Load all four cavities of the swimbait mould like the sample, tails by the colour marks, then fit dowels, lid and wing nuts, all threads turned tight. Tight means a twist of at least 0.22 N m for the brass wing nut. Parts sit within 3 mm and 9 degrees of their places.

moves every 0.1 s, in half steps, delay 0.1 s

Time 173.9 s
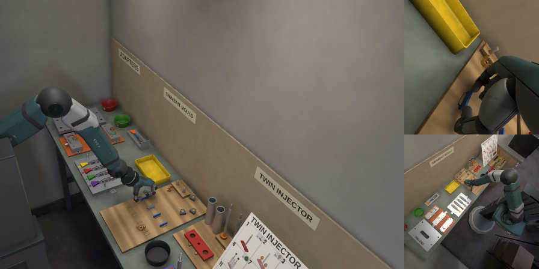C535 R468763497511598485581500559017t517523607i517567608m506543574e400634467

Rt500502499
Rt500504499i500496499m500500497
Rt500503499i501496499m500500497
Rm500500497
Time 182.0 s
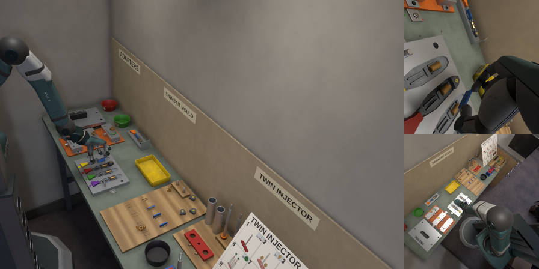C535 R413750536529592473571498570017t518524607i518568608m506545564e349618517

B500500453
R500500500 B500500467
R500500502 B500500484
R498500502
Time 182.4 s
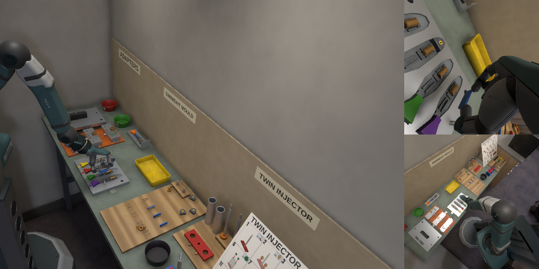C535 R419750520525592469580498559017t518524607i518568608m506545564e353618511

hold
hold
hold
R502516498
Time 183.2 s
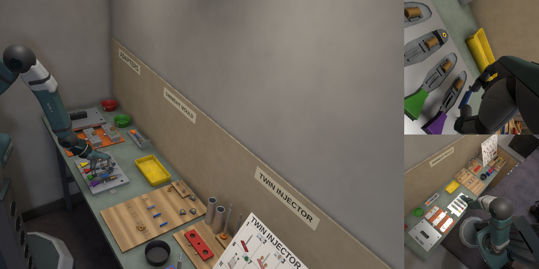C535 R419755518524592469581498558017t518524607i518568608m506545564e358622511

hold
hold
hold
R500514500
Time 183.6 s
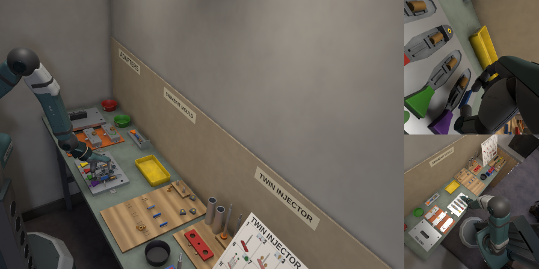C535 R419757518524592469581498558017t518524607i518568608m506545564e360624511

R500526500
R500520500
hold
hold
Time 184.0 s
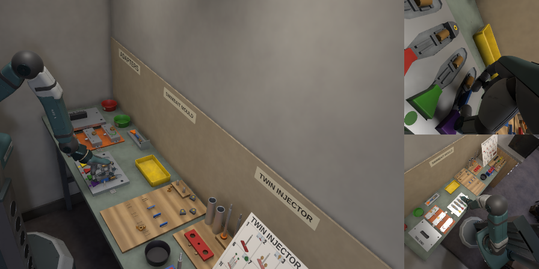C535 R419761518524592469581498558017t518524607i518568608m506545564e362626511

R500496500
R500490500
R500484500
R499478504
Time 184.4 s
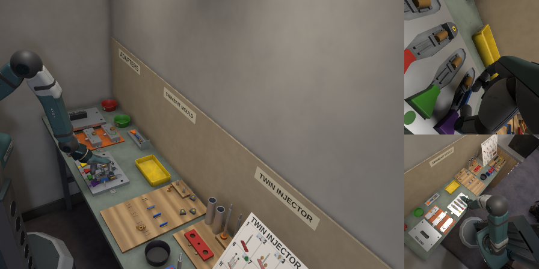C535 R419759518524592469581498558017t518524607i518568608m506545564e362626511

R486474519505500503500
R470470541509500504500
R453468565514500507500
R442468582517500511500
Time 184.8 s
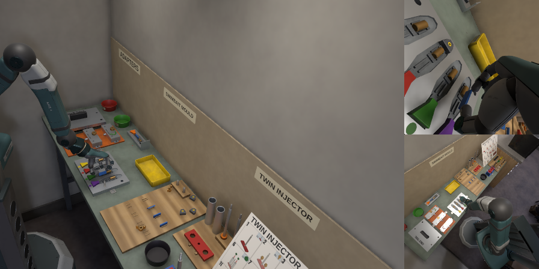C535 R415754524523594473581497558017t518524607i518568608m506545564e357621512

R439470587519500512500
R440472584517500513500
R450478570513498512500
R463484555510498508500
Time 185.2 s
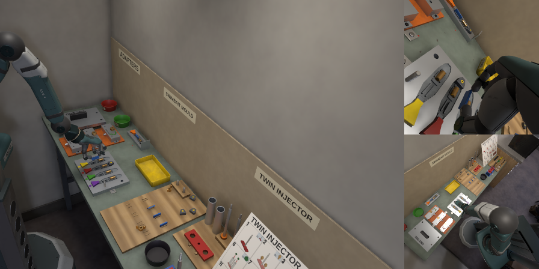C535 R402747543514598486581497558017t518524607i518568608m506545564e344613519

R478490533
hold
hold
hold
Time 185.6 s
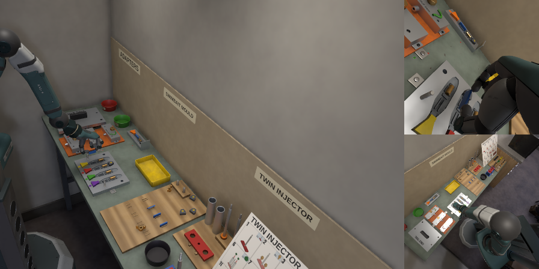C535 R399746547512599488581497559017t518524607i518568608m506545564e342612520

hold
B500500508
B500500523
B500500540
B500500554
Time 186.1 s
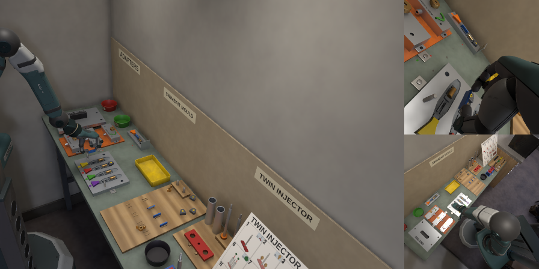C535 R396746551513599489579497562017t518524607i518568608m506545564e340612522

R498500500500500500500 B500500564
B500500570
B500500571
B500500570
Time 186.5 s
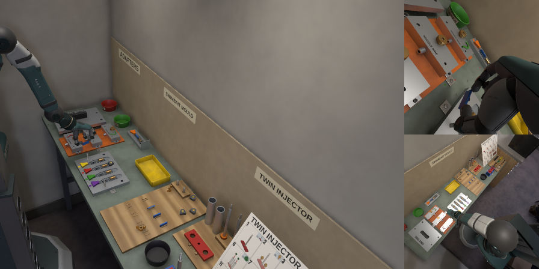C535 R385746565514599491567497574017t518524607i518568608m506545564e334612527

B500500563
B500500553
B500500539
B500500523
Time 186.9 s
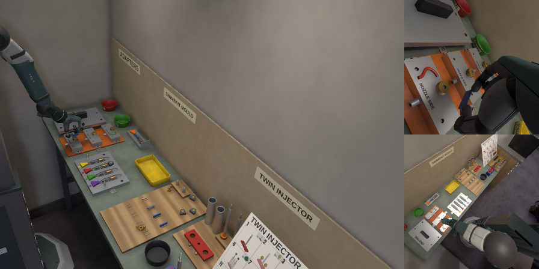C535 R369746579516599494553497585017t518524607i518568608m506545564e327612532

R502500500 B497500508
B487500501
B472500499
B457500500
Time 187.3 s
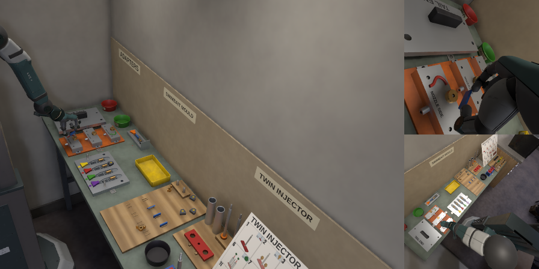C535 R366746580516599494549497587017t518524607i518568608m506545564e326612531

B448500500
B445500500
B449500500
B458500501
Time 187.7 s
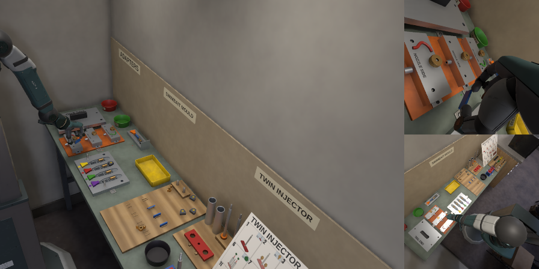C535 R380746561516599494549497587017t518524607i518568608m506545564e341612511

B472500501
B489500499
B499500490
B502500476
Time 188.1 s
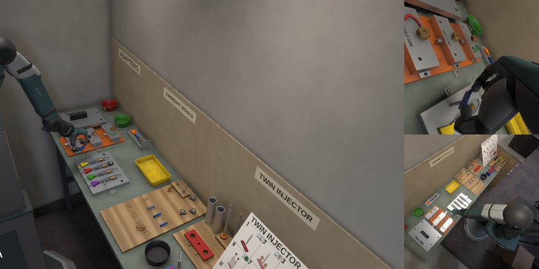C535 R386746552516599495549497587017t518524607i518568608m506545564e345612505

B500500459
R503500497 B500500445
R502500500t500503498 B500500435
B500500430
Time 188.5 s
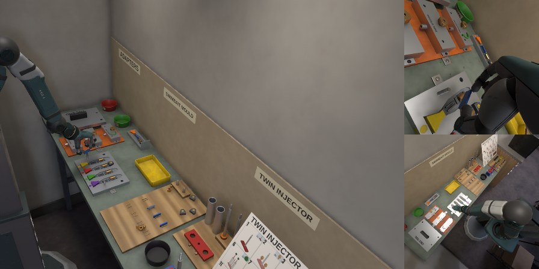C535 R397746544515599492560497580017t518524607i518568608m506545564e352612501

B500500429
B500500431
B500500438
B500500447
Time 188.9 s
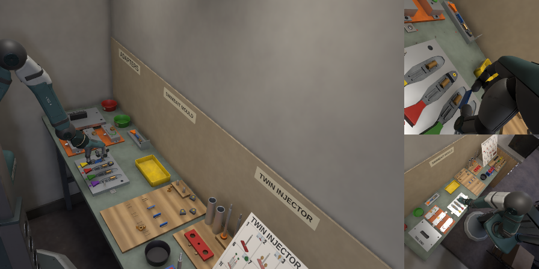C535 R411746530513599490573497568017t518525607i517568608m506545564e358612496

B500500461
B500500477
hold
R498500500
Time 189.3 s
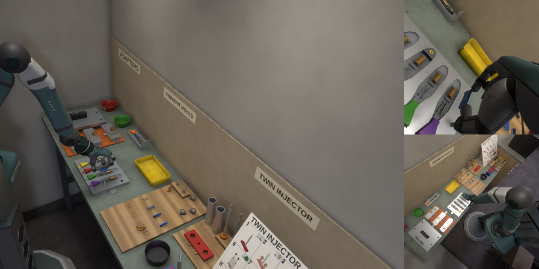C535 R419746518512599488581497558017t518525607i517568608m506545564e362612492

hold
hold
hold
R500524498
